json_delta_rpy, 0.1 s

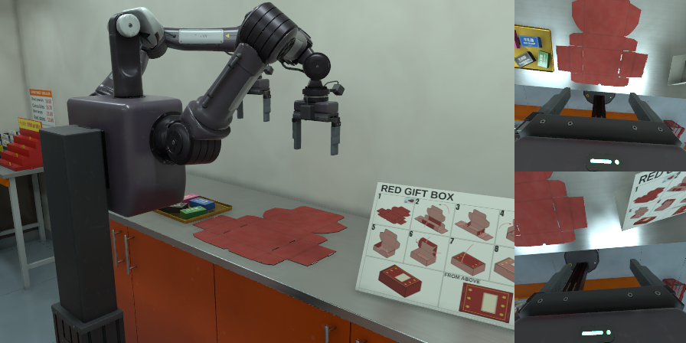R 405 -318 377, 0 1 -100, 0 -100 -1, 110. L 526 31 420, 0 0 -100, 0 -100 0, 110. Base. Camera -594 -1089 620, 69 68 -24, 70 -72 -2

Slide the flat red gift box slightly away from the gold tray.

{"right": {"position": {"x": 0.1, "y": 1.5, "z": 0.4}}, "left": {"position": {"x": 0.2, "y": 1.6, "z": 0.0}}}
